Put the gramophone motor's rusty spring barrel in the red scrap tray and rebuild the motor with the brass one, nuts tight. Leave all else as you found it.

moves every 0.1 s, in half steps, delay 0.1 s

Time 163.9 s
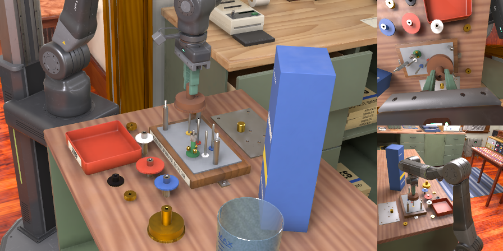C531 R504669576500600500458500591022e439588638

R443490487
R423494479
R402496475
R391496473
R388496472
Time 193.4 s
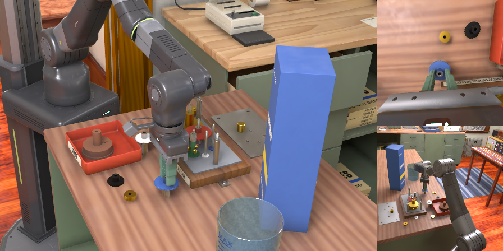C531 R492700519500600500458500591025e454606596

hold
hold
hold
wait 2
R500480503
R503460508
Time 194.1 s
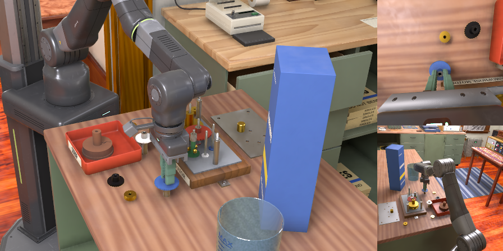C531 R492700519500600500458500591015e454606597

R513428521
R522406536
R537394557
R550404575
R558430586
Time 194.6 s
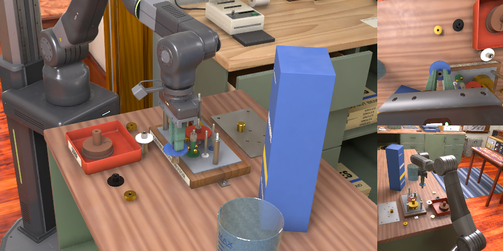C531 R498678528500600500458500591015e452598605

R560460590
R557484585
R551494577
R543498565
R537498555
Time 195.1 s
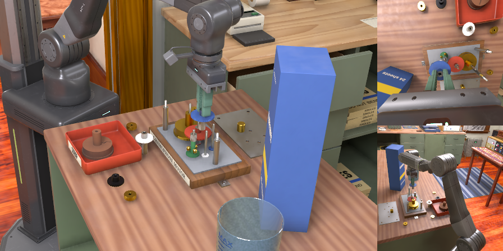C531 R513671550500600500458500591015e455592619

R528498542
R521500532
R510506520
R504510512
hold
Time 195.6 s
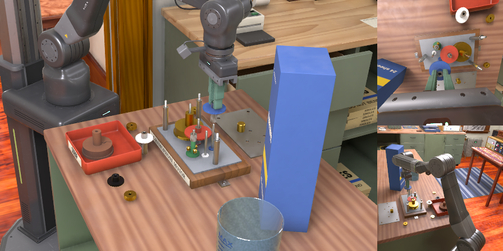C531 R519672559500600500458500591015e457591624

R498502501
hold
R498498501
R498498501
R498500501
R497504500
R497510500
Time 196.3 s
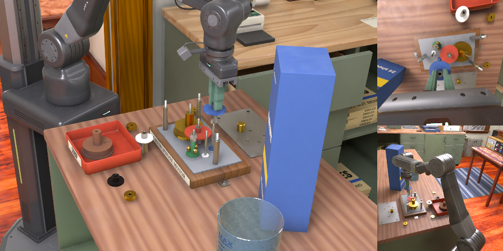C531 R519673559500600500458500591015e457591624

R498516501
R498526501
R498538501
R498546501
R498548501
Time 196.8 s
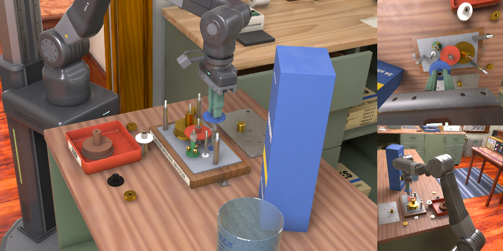C531 R519679559500600500458500591015e458592623

R497546502
R498540501
R498530501
R498518501
hold
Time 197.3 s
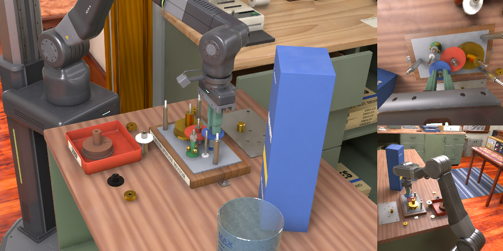C531 R519691559500600500458500591015e461595620

hold
R498500501500500500510
hold
hold
hold
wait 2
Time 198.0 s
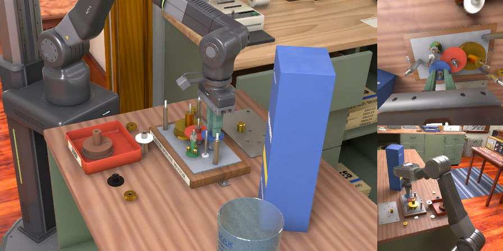C531 R519692559500600500458500591025e461595620

hold
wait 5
R497482502
R496466501
R496452501
R496452501
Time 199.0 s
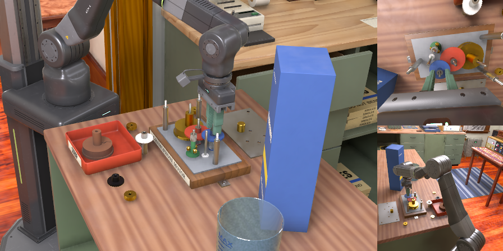C531 R519689559500600500458500591025e460594621

R485468503
R466486505
R443496507
R421498508
R405498510
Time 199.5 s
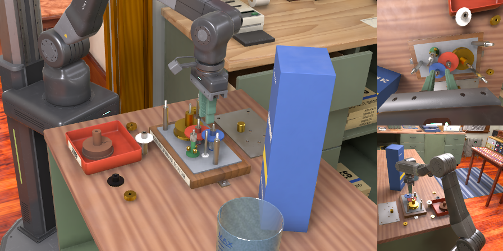C531 R510682559500600500458500591025e452588624

R397498511
R402500512
R411500510
R424502508
R438506506
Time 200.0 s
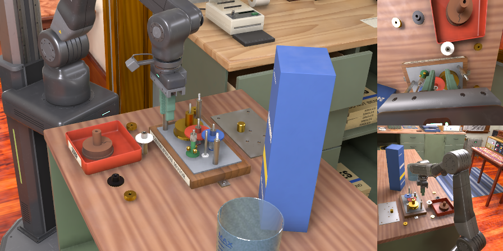C531 R487682562501600500458500591025e440581629

R452528505
R462548505
R476548505
R488536504
R497518502
